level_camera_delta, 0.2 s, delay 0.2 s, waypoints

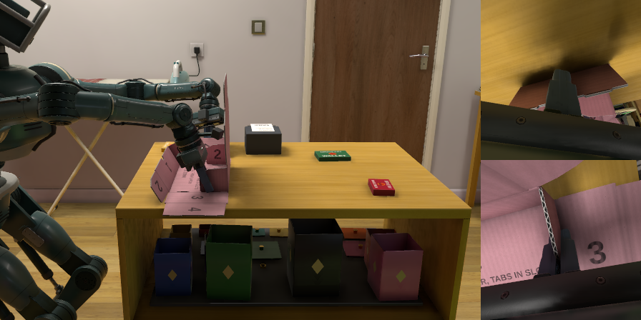R -83 466 1273, 37 93 -1, -3 0 -100, 2. L -105 449 1641, 1 83 -56, 86 -29 -41, 0. Base. Camera 483, 0 29 96, 100 0 0

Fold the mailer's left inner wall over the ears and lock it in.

R498521504500499504498 L500504479502501502500 B500500499
